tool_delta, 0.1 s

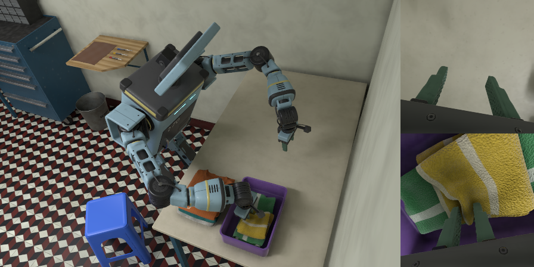R 39 1283 767, 11 98 16, -56 19 -81, 20. L 258 1200 1077, 8 99 13, -56 15 -82, 60. Base. Camera 2118, -10 70 70, 99 13 0

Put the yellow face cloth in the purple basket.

R501497500502500500506
